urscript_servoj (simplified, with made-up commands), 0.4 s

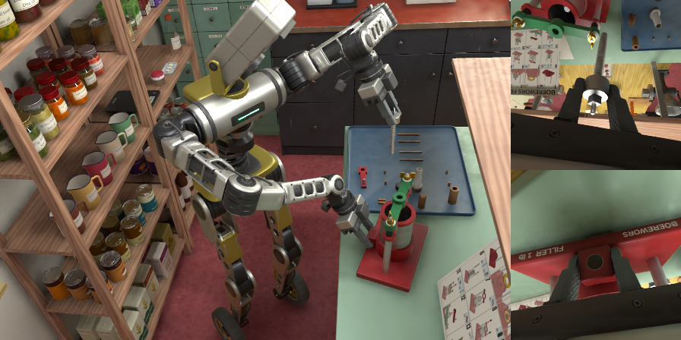R joints 86 -2 -114 85 -130 54 -100, 484 120 919, 51 26 -82, -45 89 0, 39. L joints 136 45 -101 107 -83 98 -99, 448 221 1279, 45 20 -87, -41 91 0, 30. Torso joints 482. Base. Camera 1108 -613 2031, -65 39 -65, 60 79 -11
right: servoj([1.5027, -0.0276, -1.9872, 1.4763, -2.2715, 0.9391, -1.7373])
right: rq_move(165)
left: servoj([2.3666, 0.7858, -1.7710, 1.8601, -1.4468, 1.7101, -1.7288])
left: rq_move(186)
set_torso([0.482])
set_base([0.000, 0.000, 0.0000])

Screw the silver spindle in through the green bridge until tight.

right: servoj([1.5042, -0.0260, -1.9863, 1.4803, -2.2718, 0.9396, -1.7366])
right: rq_move(192)
left: servoj([2.2450, 0.5591, -1.7784, 1.5534, -1.4915, 1.5480, -1.9557])
left: rq_move(209)
